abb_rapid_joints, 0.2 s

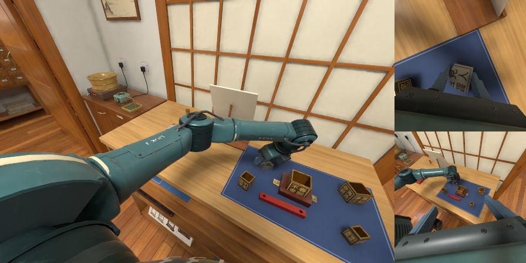R joints 102 89 -36 133 -58 86 19, 287 -255 398, 64 44 -63, 61 -79 7, 110. L joints 80 0 -88 56 -120 93 109, 584 36 25, 21 30 -93, 80 -60 -1, 49. Torso joints 382. Base. Head 32 36. Camera 103 46 466, 68 43 -59, 53 -85 0
T_ROB_R: MoveAbsJ [101.8,89.4,-35.6,133.2,-57.8,86.0,19.1], vmax, fine, tool0;
T_ROB_R: g_MoveTo 110.0;
T_ROB_L: MoveAbsJ [79.9,0.0,-88.3,55.6,-119.5,93.4,109.0], vmax, fine, tool0;
T_ROB_L: g_MoveTo 48.6;
Set_torso [382.5];
Set_base [0.0,0.0,0.0];
Set_head [32.1,36.4];

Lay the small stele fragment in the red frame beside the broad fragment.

T_ROB_R: MoveAbsJ [101.9,89.4,-35.6,133.2,-57.7,86.0,19.1], vmax, fine, tool0;
T_ROB_L: MoveAbsJ [81.7,0.7,-87.4,57.3,-118.6,95.4,108.9], vmax, fine, tool0;
T_ROB_L: g_MoveTo 38.6;
Set_base [0.0,0.1,0.0];
